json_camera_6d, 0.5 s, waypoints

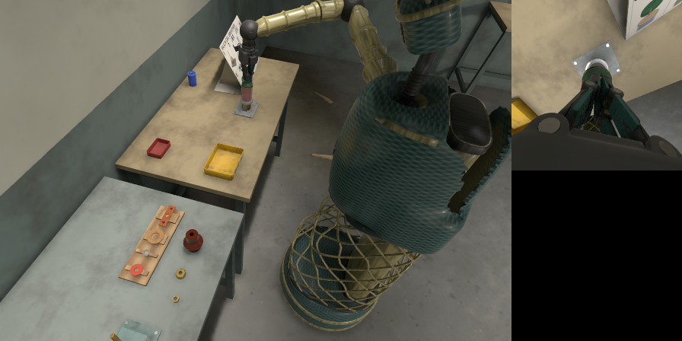R -41 -461 1521, -6 67 74, 86 -34 37, 3. Base. Camera 1014, 5 -67 -74
{"arm": {"position": [-0.041, -0.461, 1.521], "rotation": [-0.502, -0.658, 0.561, 0.863, -0.339, 0.374], "gripper": 0.003}, "base": [0.000, 0.000, 0.000]}

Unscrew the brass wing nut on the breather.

{"arm": {"position": [-0.038, -0.472, 1.511], "rotation": [-0.625, -0.602, 0.497, 0.779, -0.435, 0.452], "gripper": 0.016}, "base": [0.000, 0.000, -0.001]}
